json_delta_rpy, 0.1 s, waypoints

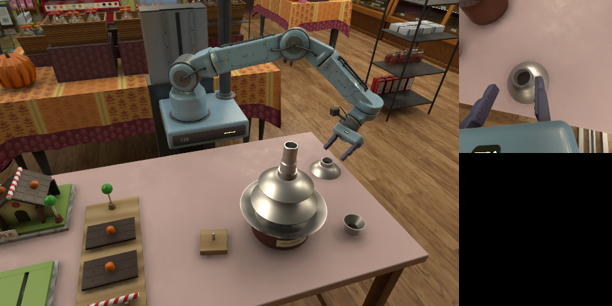R 446 404 70, 21 -79 -57, -97 -26 0, 63. Base. Camera 1188 -168 676, -78 23 -59, 29 96 0

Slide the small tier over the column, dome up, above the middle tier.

{"arm": {"position": {"x": 3.3, "y": -6.8, "z": -7.3}, "rotation": {"roll": 0.4, "pitch": -0.3, "yaw": -0.1}}, "base": {"forward": 0.1, "left": 0.2, "turn_left": 0.0}}
